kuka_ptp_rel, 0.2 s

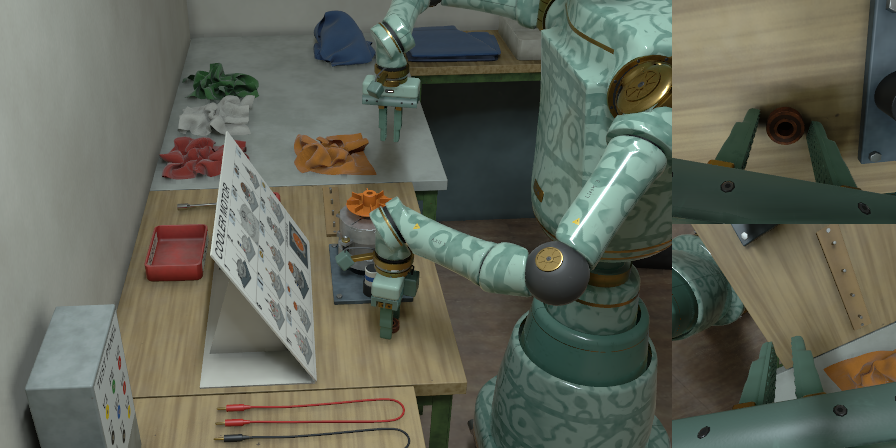R joints 98 44 -96 117 121 -103 31, 423 -171 196, 0 0 -100, 96 -28 0, 16. L joints 52 39 -64 95 89 -104 60, 466 216 14, 1 -1 -100, -36 -93 1, 48. Torso joints 330. Base. Camera 634 1358 946, -5 -84 -53, -100 7 -1

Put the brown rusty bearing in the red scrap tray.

L: PTP_REL {A1 -0.11, A2 -0.07, A3 0.00, A4 -0.25, A5 -0.21, A6 0.24, A7 -0.27}
